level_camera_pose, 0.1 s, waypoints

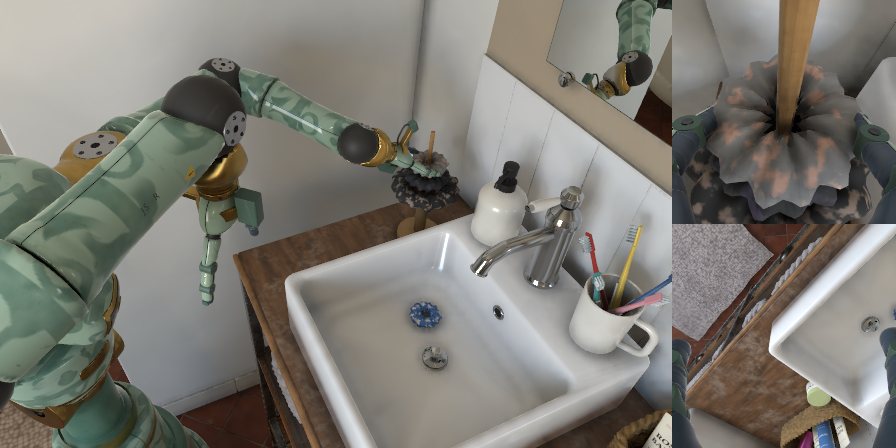R -107 426 380, 0 100 0, 36 0 93, 83, tips 0 -50 96, 0 49 97. L 167 645 816, 76 53 37, 44 1 -90, 54, tips 0 33 97, 0 -31 97. Camera 817, 0 70 71, 100 0 0
R473607345500600500536500593083t500500500i500500500 L542661454576553537544501410054t500500500i500500500

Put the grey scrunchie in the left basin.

R473606345500600500536500593083 L542646454576553536543500410036t500490499i500514498
